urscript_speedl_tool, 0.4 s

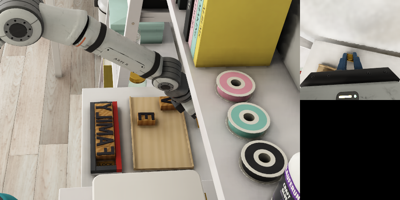R 204 851 835, 54 81 22, 40 -1 -92, 17. Camera 893, 4 70 72, 100 -6 0

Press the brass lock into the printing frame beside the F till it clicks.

speedl(in_tool([0.010, 0.000, -0.013, 0.00, 0.00, 0.00]), a=5)
rq_move(237)
